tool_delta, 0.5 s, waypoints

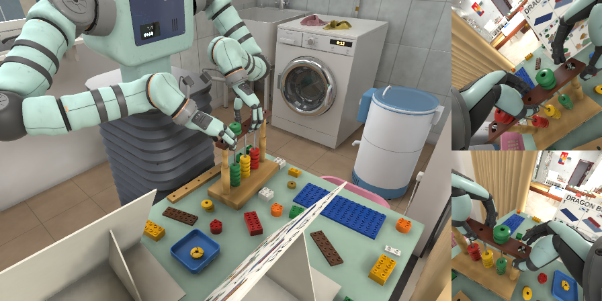R -17 401 645, 31 86 40, 79 0 -61, 42, tips 12 12 105, 20 67 105, 5 67 105. L 43 402 723, -10 99 -8, -79 -3 61, 24, tips 12 -20 104, 20 -57 105, 6 -57 105. Base. Camera 1320, -1 55 83, 100 3 0

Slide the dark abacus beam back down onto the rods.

R499500501500500500484t500508500i500491500m500491500 L501500500500500500485t503476492i499513496m499511496 B500500500
